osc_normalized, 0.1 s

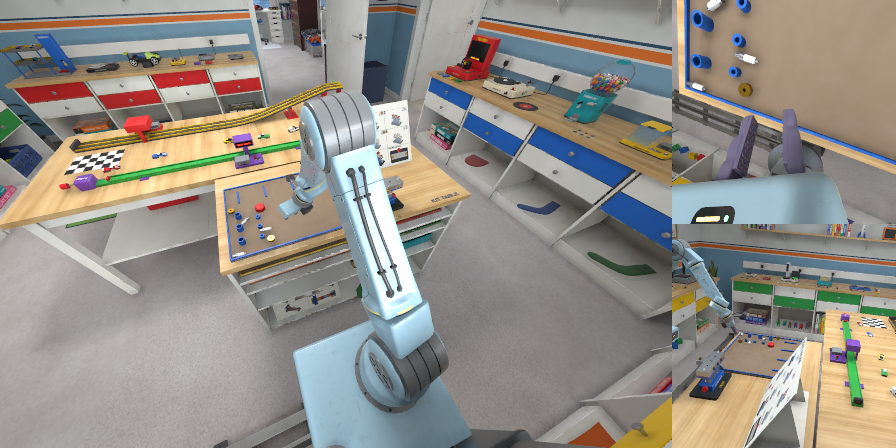R 600 96 118, 35 33 -88, 47 -87 -15, 31. Base. Camera 13 157 695, 62 -24 -75, -36 -93 0

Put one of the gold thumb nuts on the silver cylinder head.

[0.002, 0.066, -0.039, 0.035, -0.068, 0.101, 0.15, 0.000, 0.000, 0.000]
